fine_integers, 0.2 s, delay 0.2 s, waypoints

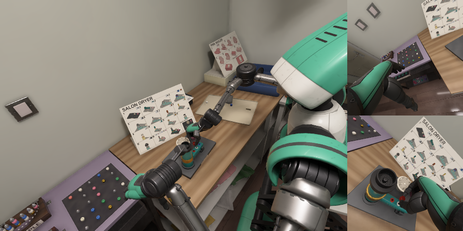R 509 22 109, 0 1 -100, 99 -14 -1, 3, tips 16 34 124, 16 59 125, 7 45 63, -10 42 56, -22 42 51. L 445 429 277, 0 0 -100, -100 0 0, 96, tips 15 12 123, 21 -106 124, 4 -106 125, -13 -107 122, -28 -104 102. Base. Camera 164 602 799, 49 -64 -59, -84 -52 -15
50883,2154,10903,-23672,-20530,-28,282,1574,3422,12415,1593,5921,12529,665,4486,6316,-993,4190,5602,-2187,4186,5066,44540,42930,27706,22202,-22215,-19,9600,1502,1198,12309,2111,-10565,12424,398,-10619,12530,-1256,-10691,12154,-2815,-10436,10222,0,0,0

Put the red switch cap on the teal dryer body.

50732,3936,8503,-23645,-20600,-3,0,1707,4511,12102,1748,4900,12200,661,4442,6303,-951,4072,5716,-2111,4076,5188,44540,42881,27770,22204,-22213,-5,9600,1501,1197,12309,2111,-10565,12424,398,-10619,12530,-1256,-10691,12154,-2815,-10436,10222,8,-21,-1
